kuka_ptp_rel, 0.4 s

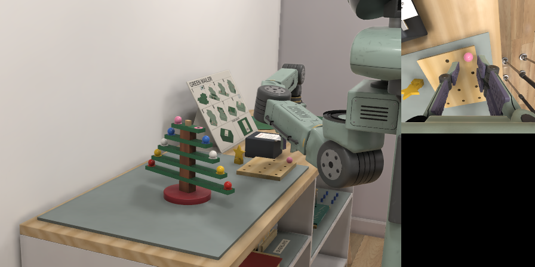R joints 37 101 91 51 81 96 16, 527 -597 87, -1 1 -100, -97 26 1, 33. Torso joints 608. Base. Camera 26 1264 585, 40 -89 -24, -91 -41 2

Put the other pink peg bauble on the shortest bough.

PTP_REL {A1 0.94, A2 -0.61, A3 0.27, A4 -0.99, A5 0.43, A6 -0.45, A7 3.36}
